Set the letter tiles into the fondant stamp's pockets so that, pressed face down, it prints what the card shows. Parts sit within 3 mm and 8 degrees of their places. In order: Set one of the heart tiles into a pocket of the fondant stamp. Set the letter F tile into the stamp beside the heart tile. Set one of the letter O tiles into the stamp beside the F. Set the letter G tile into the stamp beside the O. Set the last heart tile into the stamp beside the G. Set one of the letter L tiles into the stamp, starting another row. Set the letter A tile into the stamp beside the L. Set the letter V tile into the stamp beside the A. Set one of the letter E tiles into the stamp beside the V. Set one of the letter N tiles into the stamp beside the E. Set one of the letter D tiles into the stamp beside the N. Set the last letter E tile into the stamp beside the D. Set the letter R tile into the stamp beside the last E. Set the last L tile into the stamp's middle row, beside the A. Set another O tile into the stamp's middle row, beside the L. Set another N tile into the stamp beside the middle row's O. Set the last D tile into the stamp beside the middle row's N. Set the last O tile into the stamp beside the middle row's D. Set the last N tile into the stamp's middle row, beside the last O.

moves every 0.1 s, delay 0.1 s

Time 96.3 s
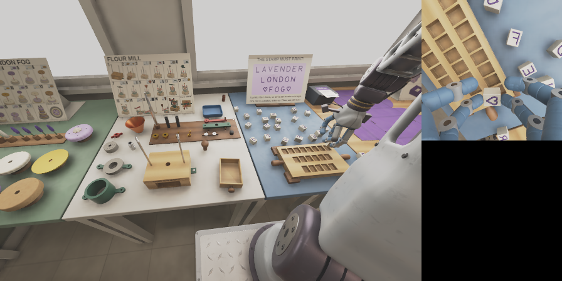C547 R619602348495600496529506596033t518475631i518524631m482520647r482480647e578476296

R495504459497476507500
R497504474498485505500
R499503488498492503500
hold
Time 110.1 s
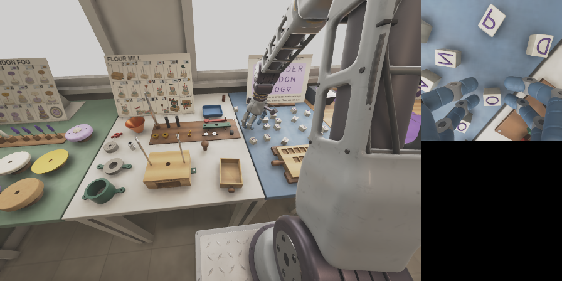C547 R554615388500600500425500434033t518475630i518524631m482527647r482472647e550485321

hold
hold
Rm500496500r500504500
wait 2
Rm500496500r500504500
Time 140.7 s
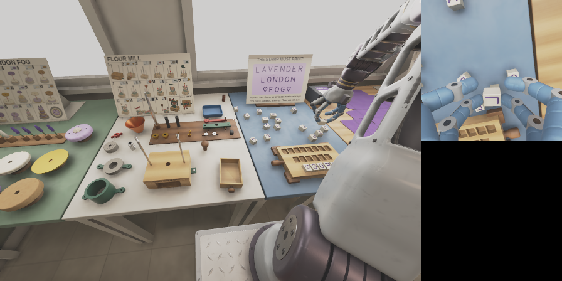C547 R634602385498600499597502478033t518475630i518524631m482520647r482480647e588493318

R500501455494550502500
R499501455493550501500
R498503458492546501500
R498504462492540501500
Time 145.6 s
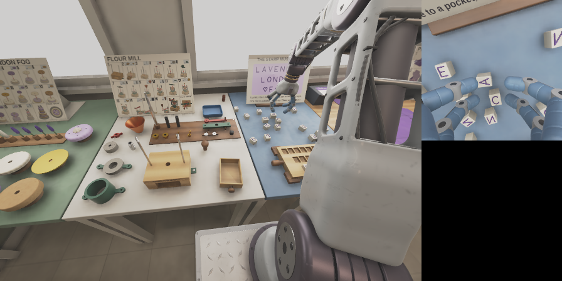C547 R592607413500600499599500484033t518475630i518524631m482528647r482473647e568499334

hold
hold
hold
R501506501
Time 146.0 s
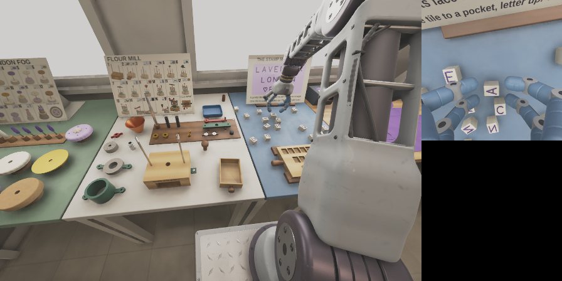C547 R589608416500600500600500492033t518475630i518524631m482528647r482473647e567501336

R500513501
R500515501
R500511500
R500508500
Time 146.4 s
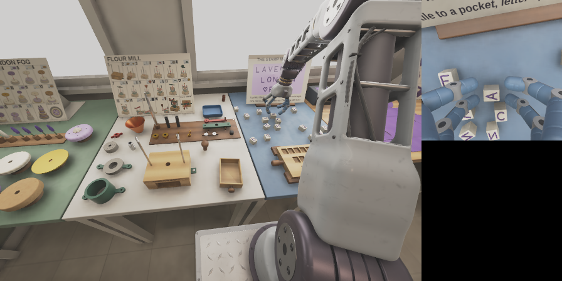C547 R590613417500600500600500491033t518475630i518524631m482528647r482473647e568503337

R500504500
R500502500
hold
hold
Rm500496501r500503501
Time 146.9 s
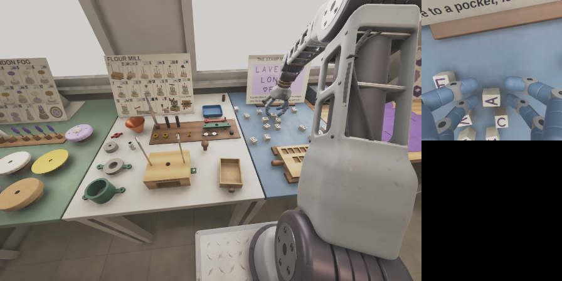C547 R590615417500600500600500491033t518475630i518524631m482528647r482473647e568504338

hold
Rr500504500
Rm500495500r500505500
Rm500494499r500505499
Rm500494499r500505500
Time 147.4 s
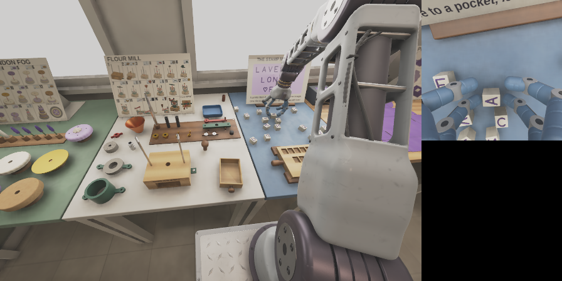C547 R590615417500600500600500491033t518475631i518524631m482524648r482476647e568504338

Rm500494499r500504500
Rm500494499r500505499
Rr500506499
Rm500493498r500507498
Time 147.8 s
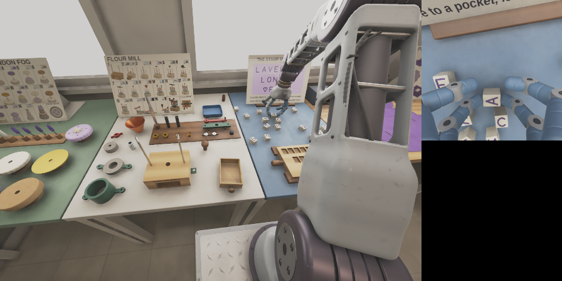C547 R590615417500600500600500491033t518475631i518524631m482520647r482479648e568504338

hold
Rr500507498
R500499500
R500490500
R501479498500501500500
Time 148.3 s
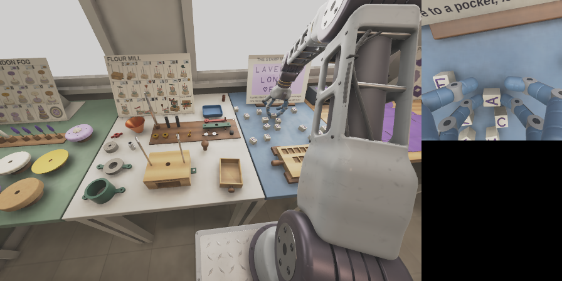C547 R590615417500600500600500491033t518475631i518524631m482520647r482479647e568504338

R507473489500507500500
R514475477500515500500
R524481460500525500500
R532490447499533501500
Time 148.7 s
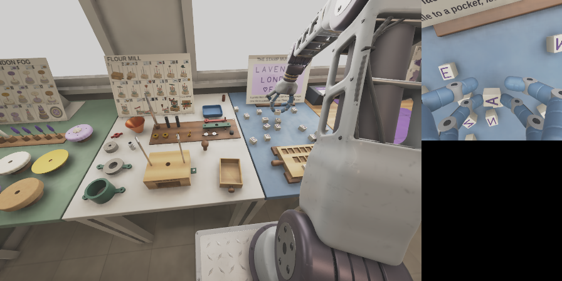C547 R593605412500600500598500480033t518475631i518524631m482520647r482479647e569497332

R537496439498538501500
R538499435497540501500
R539500433496541502500
R538502433494541503500
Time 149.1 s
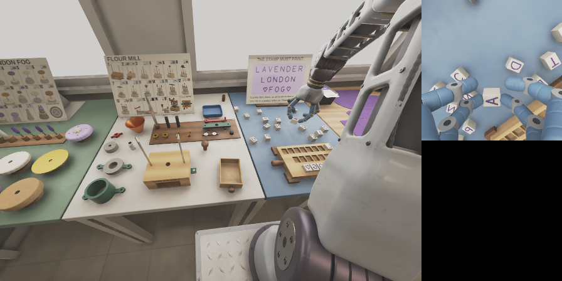C547 R608602386498600499573500432033t518475631i518524631m482520647r482479647e574486316

R534503437492537503500
R529505445491532504500
R521506460492524503500
R514507475494515502500
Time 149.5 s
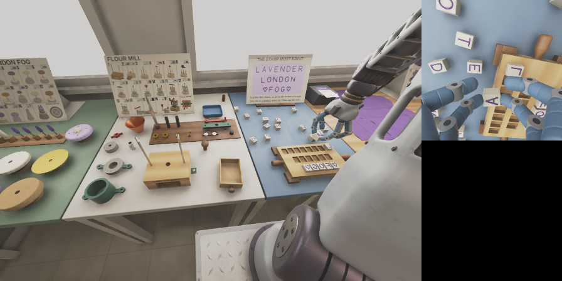C547 R622603358490599492525495403033t518475631i518524631m482520647r482479647e582482305

R507508488496507501500
R502509497
hold
R500502501
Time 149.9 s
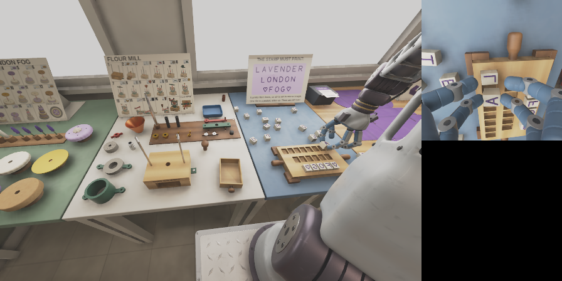C547 R626607351487598488511489401033t518475631i518524631m482520647r482479647e586484304

hold
R500500500
hold
R500501500500499499500
R501503501500499498500
